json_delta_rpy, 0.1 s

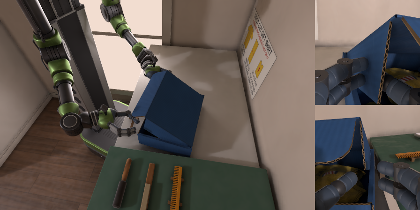R 486 -266 134, 96 25 -11, 25 -97 2, 24, tips 0 -21 145, 12 20 147, -12 20 147. L 501 38 130, 99 -14 -8, -13 -99 6, 0, tips 0 9 144, 12 -7 145, -12 -9 146. Base. Camera 773 -562 730, -33 56 -76, 87 49 -2

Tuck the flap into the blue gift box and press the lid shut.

{"right": {"position": {"x": 0.4, "y": -0.3, "z": 0.4}, "grip": 0.20}}
